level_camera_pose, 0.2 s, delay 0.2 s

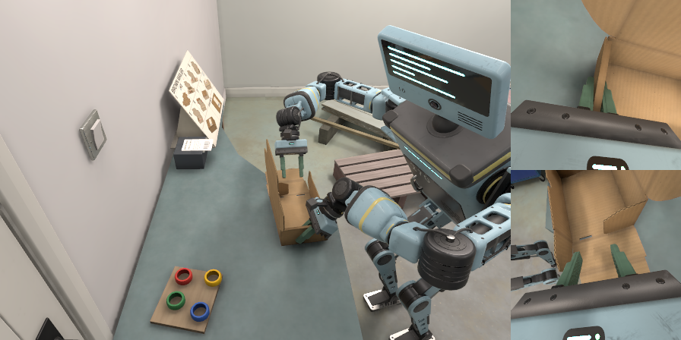R 114 814 983, 4 72 -70, -100 -1 -6, 51. L 115 836 712, -62 78 -9, -14 0 99, 9. Base. Camera 864, -1 63 78, 100 2 0
R529703496504572430400499494051 L529709428438578491486500599009 B500500500

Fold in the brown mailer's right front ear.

R545703508509571430401499487046 L528711428437577491486500599007
